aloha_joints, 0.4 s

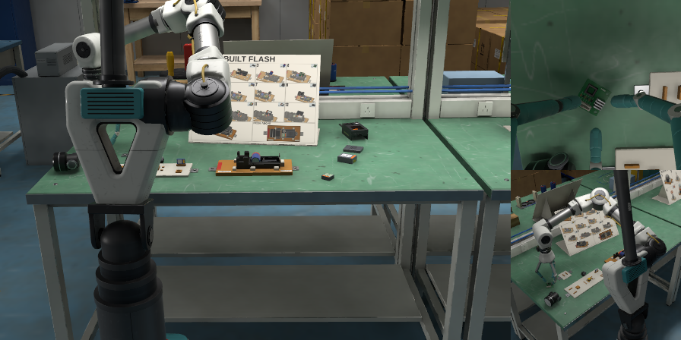R joints 133 -4 -113 86 -57 70 16, 469 194 846, 0 0 -100, -49 -87 0, 43, tips 0 -27 200, 24 14 200, -24 14 200. Torso joints 178. Base. Camera -1201 -416 1398, 93 8 -35, 8 -100 -2
[2.323, -0.066, -1.977, 1.493, -0.988, 1.228, 0.284, 0.24, 0.000, -0.027, 0.200, 0.024, 0.014, 0.200, -0.024, 0.014, 0.200, 0.178, 0.000, 0.000, 0.000]

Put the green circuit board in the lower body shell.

[2.290, -0.069, -2.005, 1.508, -1.019, 1.188, 0.305, 0.14, 0.000, -0.018, 0.199, 0.014, 0.008, 0.198, -0.013, 0.008, 0.198, 0.178, 0.000, 0.000, 0.000]
